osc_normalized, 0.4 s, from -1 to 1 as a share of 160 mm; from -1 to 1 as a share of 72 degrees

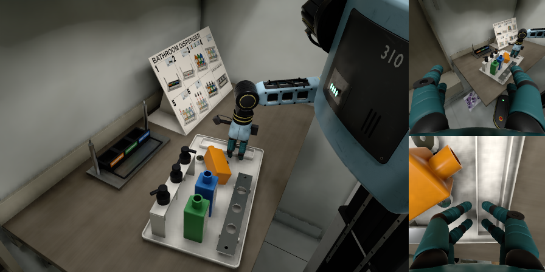R 183 -347 886, -1 0 -100, -37 -93 1, 16, tips 19 -16 131, 19 16 131, -19 16 131, -19 -16 131. L 325 284 1238, 37 -85 -37, -92 -37 -8, 112, tips 19 66 131, 19 -66 131, -19 -66 131, -19 66 131. Base. Camera 374 332 1506, -9 -77 -63, -100 7 5

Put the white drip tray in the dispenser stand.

[0.001, 0.003, -0.004, 0.000, 0.000, 0.000, 0.88, 0.000, 0.032, 0.000, 0.000, -0.029, -0.001, 0.000, -0.033, -0.001, 0.000, 0.033, 0.000, 0.000, 0.000, 0.000, 0.000, 0.000, 0.000, -1.00, 0.000, 0.000, 0.000, 0.000, 0.000, 0.000, 0.000, 0.000, 0.000, 0.000, 0.000, 0.000, 0.000, 0.000, 0.000]
